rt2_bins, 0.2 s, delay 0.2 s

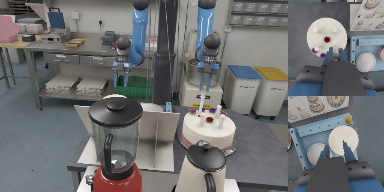R 476 -342 210, 35 -8 -93, -22 -98 0, 46. L 653 67 266, 31 -13 -94, -37 -93 0, 22. Base. Camera 1598 -309 696, -89 8 -44, 7 100 3

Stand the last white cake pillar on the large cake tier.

0 128 128 128 128 128 128 130 128 128 120 128 128 128 229 128 128 128
